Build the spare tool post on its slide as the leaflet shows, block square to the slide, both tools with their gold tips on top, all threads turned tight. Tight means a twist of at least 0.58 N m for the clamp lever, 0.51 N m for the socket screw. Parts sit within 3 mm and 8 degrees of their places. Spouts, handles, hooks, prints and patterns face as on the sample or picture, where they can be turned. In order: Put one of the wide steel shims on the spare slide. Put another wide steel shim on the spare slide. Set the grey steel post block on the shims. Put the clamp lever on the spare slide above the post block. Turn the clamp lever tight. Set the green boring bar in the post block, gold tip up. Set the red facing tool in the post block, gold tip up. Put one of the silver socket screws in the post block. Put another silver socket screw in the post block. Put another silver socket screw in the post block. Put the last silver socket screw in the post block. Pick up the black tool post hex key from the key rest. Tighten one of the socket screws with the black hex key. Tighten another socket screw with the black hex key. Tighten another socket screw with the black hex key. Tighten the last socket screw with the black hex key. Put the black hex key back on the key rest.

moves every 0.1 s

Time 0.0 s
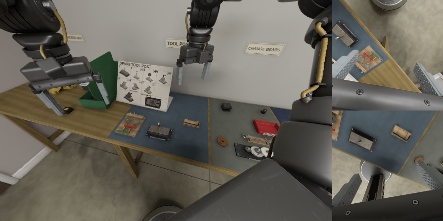C543 R530558358500600500592500540110e583490325 L443557314500600500409500460110e428470246 E476542

hold
hold
R502499500
R505497501501500501500
R509496503501501501500
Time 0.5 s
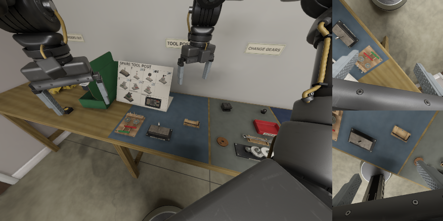C543 R531558358499600501592501540110e584490325 L443557314500600500409500460110e428471246 E476542

R514495503502501501500e511497492
R517493504502501502500e515495488
R520492504503501502500e519496487
R523492504503502503500e522497486
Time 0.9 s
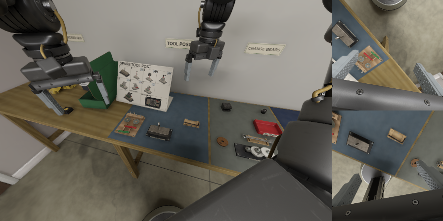C543 R538555360496600504592502538110e590489321 L443557314500600500409500460110e428471246 E476542

R527492503503502503500e525498484
R530491503503502504500e528500481
R532492503503501505500e530502480
R534493501504501505500e533504478
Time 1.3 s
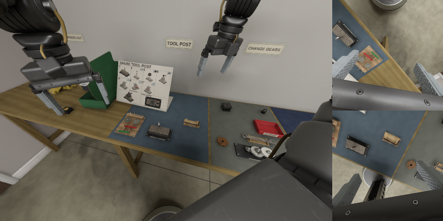C543 R551552361490599509593507537110e602489313 L443557314500600500409500460110e428471246 E476542

R535495499504501506500e534506477
R535498498503501507500e535509476
R534501497503500508500e536513476
R533504496503499508500e537518476
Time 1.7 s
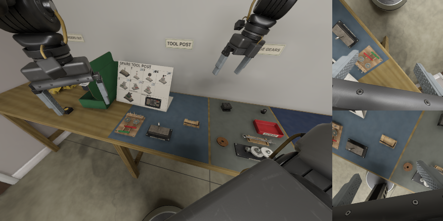C543 R566551360479597514592515537110e617493303 L443557314500600500409500460110e428471246 E476542

R531507495503498509500e536522477
R527511494503496510500e536526478
R523515493503494511500e535531480
R519518493504492510500e532535484
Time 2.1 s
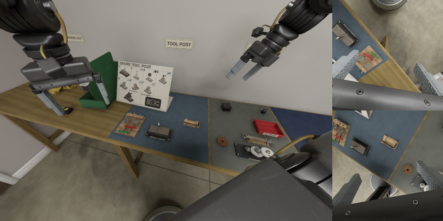C543 R577557358463592516586527544110e633504294 L443557314500600500409500460110e427470246 E476542

R514523494505490510500e529539487
R509527494506486509500e526541491
R504531494508482507500e522543496
R499534495510478505500e518544501
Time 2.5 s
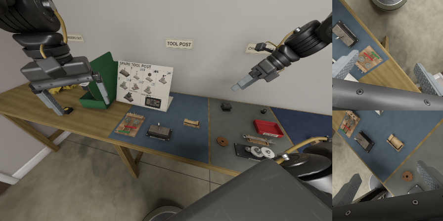C543 R580568355449585515570531565110e644522290 L443557314500600500409500460110e427471246 E476542

R493538495512475504500
R487539496513473504500e508544511
R480539496513472503500e504542516
R474538496513471503500e497541523
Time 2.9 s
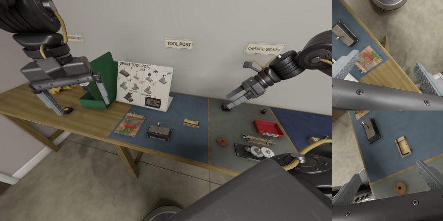C543 R573585354439579508537519591110e648541294 L443557314500600500409500460110e427471246 E476542

R469536496513470502500e495537527
R465533496513469502500e489533531
R462530495514469502500e485529532
R460527495514468501500e481526535
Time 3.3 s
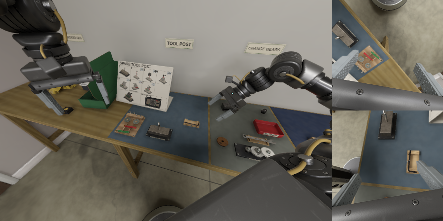C543 R559598352436577495493501600110e644555307 L443557314500600500409500460110e428471246 E476542

R461523493515468500500e479514535
R460520493517465500500e475507537
R464517492516466499500e474499535
R469515492516468497500e473495533
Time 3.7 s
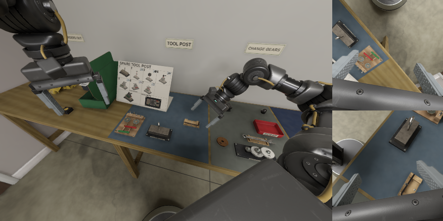C543 R543606349442580483448480583110e634559321 L443557314500600500409500460110e428471246 E476542

R474512493516468496500e471488531
R479511494516469496500e473485527
R484509496516470495500e473481524
R489507497515471494500e474477521
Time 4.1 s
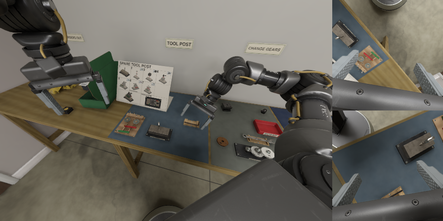C543 R535611347456588479416469545110e622553333 L443557314500600500409500460110e428471246 E476542

R494505500514473493500e474476518
R498504502513474493500e476474514
R501502504513476492500e478471511
R505500505512478492500e480470507
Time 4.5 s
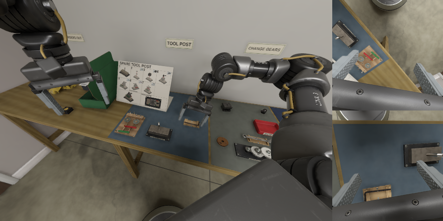C543 R535612348473595484404474506110e612542339 L443557314500600500409500460110e428471246 E476542

R507499506511479492500e481472505
R509498507509481492500e483474503
R510497508508484492500e484476502
R511496509508486492500e487477500
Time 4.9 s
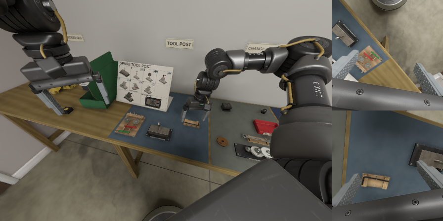C543 R538611351488599491403486478110e605531341 L443557314500600500409500460110e428471246 E476542

R510495508507488493500e489479499
R510495507505490494500e490482498
R509495506504492494500e492484498
R507496505504493495500e493488498
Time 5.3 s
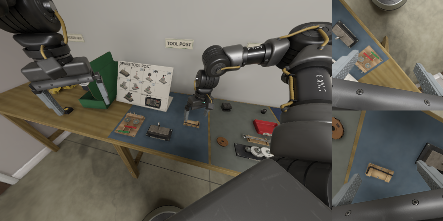C543 R542609354497600498407497464110e601523340 L443557314500600500409500460110e428471246 E476542

R506496504503495497500e495491498
R504497502502497498500e498493498
R502499501
hold
hold
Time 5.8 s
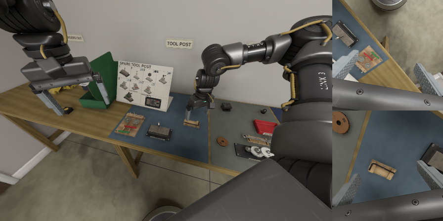C543 R544608355500600500408500460110e600520340 L443557314500600500409500460110e428471246 E476542

hold
B502500496
B510500484
B521499466
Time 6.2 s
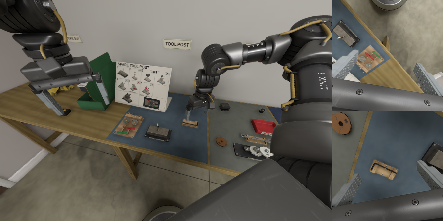C543 R544608356500600501408500460110e599520341 L443556314500600501409500460110e428471245 E476542

R501501502 B532499449
R502503504 L501502506 B539498440
B541498437
B539498439
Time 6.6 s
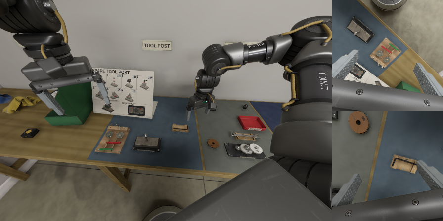C543 R544609355500600500408500460110e599520339 L444557314500600500409500460110e428470242 E476542

B531498451
B521499466
B509500486
R498498497
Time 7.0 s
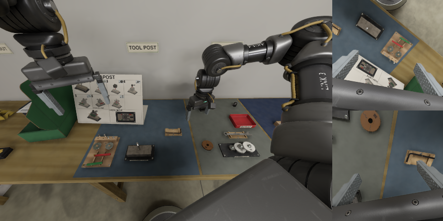C543 R544609355500600500408499460110e600520339 L444557314500600500409499460110e427470245 E476542

L498499496
hold
hold
hold
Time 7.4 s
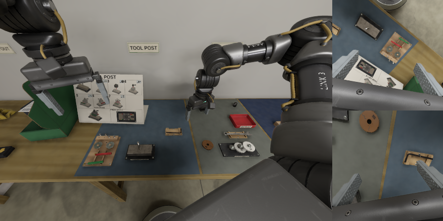C543 R544608355500600500408500460110e600520340 L443557314500600500409500460110e428471246 E476542

hold
hold
hold
hold
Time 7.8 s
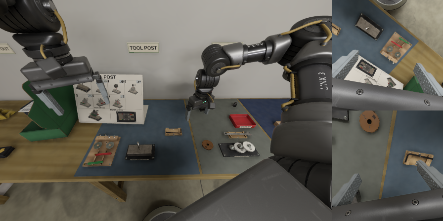C543 R544608355500600500408500460110e600520340 L443557314500600500409500460110e428471246 E476542

hold
E508504
E531514
E558526
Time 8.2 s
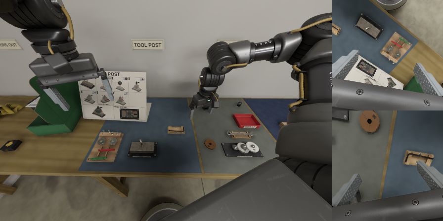C545 R551608353500600500406500466110e606520334 L449556317500600500406500465110e429470251 E480544

E575534
E569532
hold
hold
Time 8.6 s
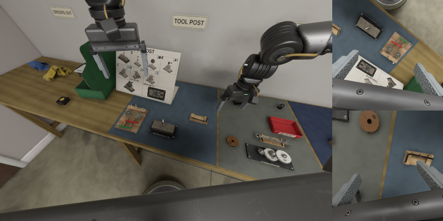C551 R581606337500600500400500492110e630518304 L473554330500600500400500491110e436468271 E495551

hold
hold
hold
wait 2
L498511503500494500460e494505511
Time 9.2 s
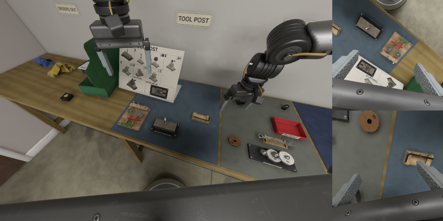C552 R583606336500600500400500493110e631517302 L475554330500600500400500492110e437468272 E496551

L496524507501486499460e486512524
L493539513501474499460e475524539
L491547516501463498460e471532547
L491551517501456497500e475534544
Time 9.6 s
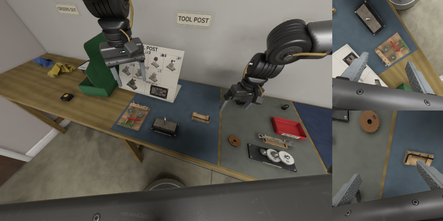C552 R583606336500600500400500493110e631517302 L472568335501600501409502458070e428477287 E496551

L492549516501453497500e477537541
L493546513501451497500e479539537
L493544513501450497500e483536531
L493544514501450496500e487534526
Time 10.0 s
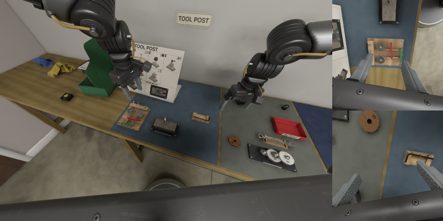C552 R583606336500600500400500493110e631517302 L469588341504600504457505410056e420492302 E496551

L493544514500451495500e489534524
L494545513500450495500
L494546514500450495500
L493548514500453495500
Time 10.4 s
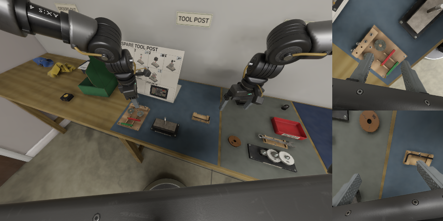C552 R583606336500600500400500493110e631517302 L467607347506600508528506404056e416507312 E496551

L493548514499457494500
L495543512499465495500
L496536510499474496500
L498526506500483498500
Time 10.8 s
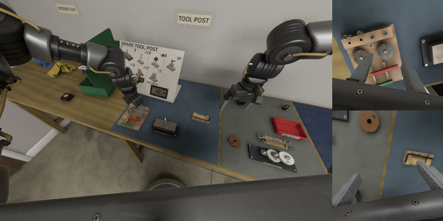C552 R583606336500600500400500493110e631517302 L464626352509599510572500431056e413524319 E496551

L499516503500490499500e501511504
L500507501
L500502500501499500500
hold
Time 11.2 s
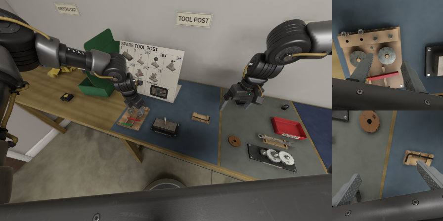C552 R583606336500600500400500493110e631518302 L464630353509599511578500438056e413527320 E496551

hold
L500509501
L501519502
L502522503
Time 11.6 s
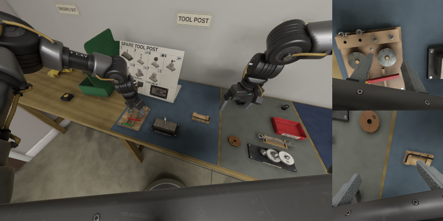C552 R583606336500600500400500493110e631517303 L464634353509599511578500438056e413530321 E496551

L502518503
L501510501
hold
hold
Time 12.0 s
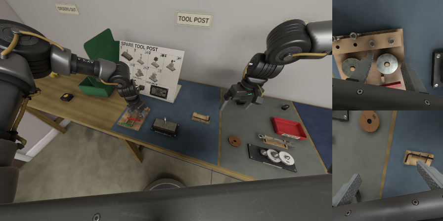C552 R583606336500600500400500493110e631517302 L465639354509599511578500437056e414534322 E496551

L499500500500500500460
L500500500500500500460
L500500500500500500460
L500500500500500500490
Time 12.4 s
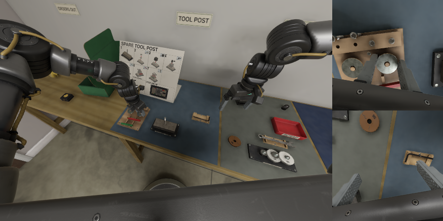C552 R583606336500600500400500493110e631517302 L465639354509599511578500437040e414534322 E496551

L500500500500500500490
L500500499500500500490
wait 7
L500493500
L501485500
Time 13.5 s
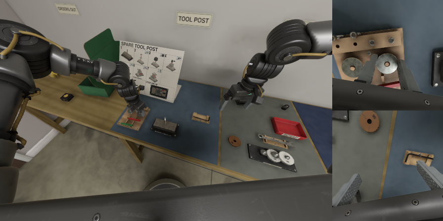C552 R583606336500600500400500493110e631517302 L465638354509599511578500437040e414533322 E496551

L508477496500504500500
L516474489499509500500
L528472483499515500500
L538471478499521500500e525475497
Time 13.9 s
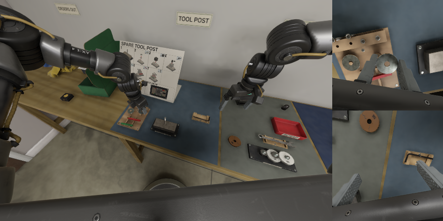C552 R583606336500600500400500493110e631517302 L471628350510599509570500429040e417526320 E496551

L544472475500525501500e531475497
L546475473500527500500e532477496
L544479473500525500500
L541483475500522499500
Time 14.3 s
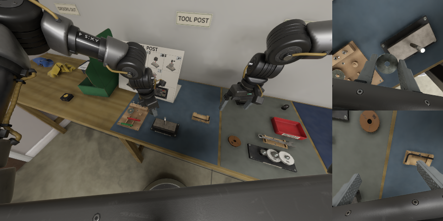C552 R583606336500600500400500493110e631517302 L489617339512599506539500408040e430516319 E496551

L535490479500517499500
L529495483500512499500
L519501489500507500500
L510505494500504500500
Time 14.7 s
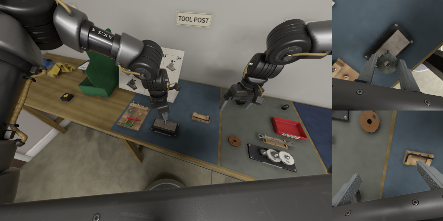C552 R583606336500600500400500493110e631517302 L502615332513599503521500402040e440514318 E496551

L504504498
hold
hold
hold
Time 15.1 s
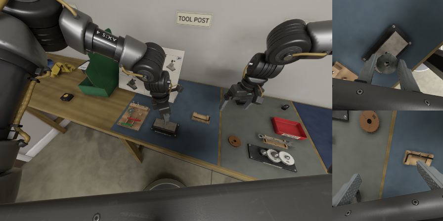C552 R583606336500600500400500493110e631517302 L503616331513599503520500402040e441515319 E496551

L499503499
L499507499
L499509500
L499508500
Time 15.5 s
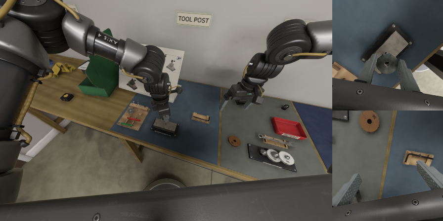C552 R583606336500600500400500493110e631517302 L503618331513599503520500402040e441516319 E496551

L500505500
hold
hold
hold
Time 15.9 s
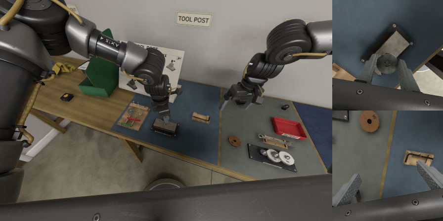C552 R583606336500600500400500493110e631517302 L503619331513599503520500402040e441517320 E496551

L500510500
L500520500
L500527500
L499528500
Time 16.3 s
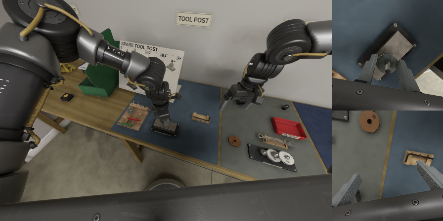C552 R583606336500600500400500493110e631517302 L503628331513599503520500402040e442522322 E496551

L499523500
L500515499500500500510e503509503
L500507499e503503501
Le501500500
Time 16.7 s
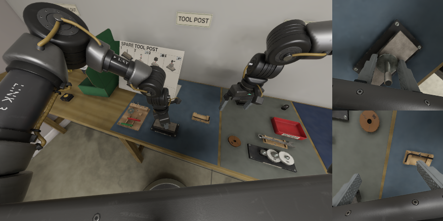C552 R583606336500600500400500493110e631517303 L503633331514599503520500402040e443528323 E496551

hold
hold
hold
hold
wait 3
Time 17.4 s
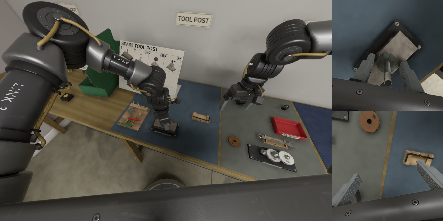C552 R583606336500600500400500493110e631517302 L503633331513599503520500402050e444527323 E496551

L500493500
L500486500
L500482500
L498482499500499500506
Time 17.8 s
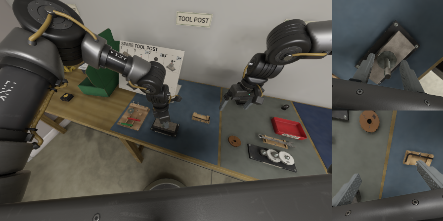C552 R583606336500600500400500493110e631517302 L503629331513599503520500402050e443524322 E496551

L488484491499496500500
L476487484498490501500
L457490486497481501500e464488494
L442492495496474502500
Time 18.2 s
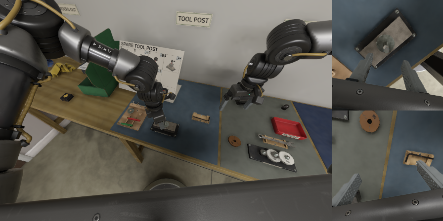C552 R583606336500600500400500493110e630517302 L493623327512599503534498406056e433519320 E496551

L436497508496468503500
L436500518496464504500
L439504526496462504500
L442506533496462504500e466506493
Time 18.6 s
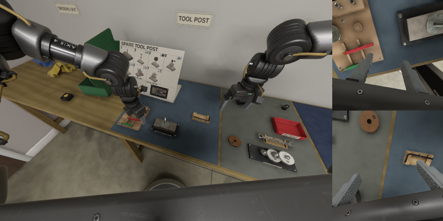C552 R583605336500600500400500493110e631517302 L467622333507600502575496434056e413519317 E496551

L448509539497465504500e478510497
L457511543498469504500e484521502
L471513542499475503500e495526507
L485513538500482502500
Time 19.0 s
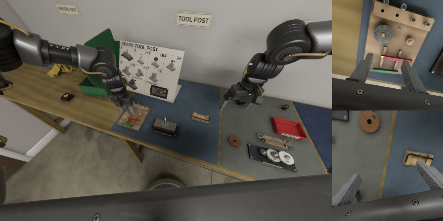C552 R583606336500600500400500493110e631517302 L449627350502600500597498475056e405526317 E496551

L498510528500490502500
L504506518500495502500
L504503508501498501500
hold
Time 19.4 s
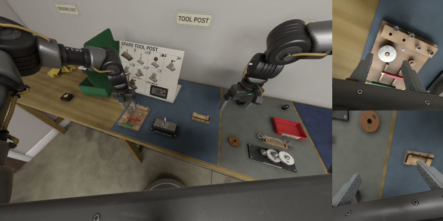C552 R583606336500600500400500493110e630517302 L448630358500600499599500485056e410531320 E496551

L500500500
hold
L501501500
L500509500
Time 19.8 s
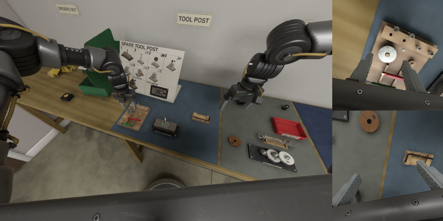C552 R583606336500600500400500493110e631517302 L449630358500600500599500485056e410531320 E496551

L499518500
L499521500
L499518500
L500511499
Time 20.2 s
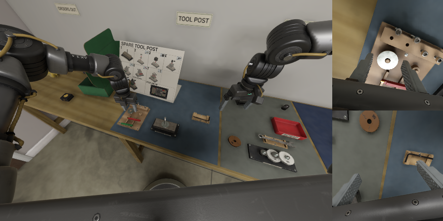C552 R583606336500600500400500493110e631517302 L448638358500600500599500485056e410536321 E496551

hold
hold
L500499500500500500460
L499500500500500500460
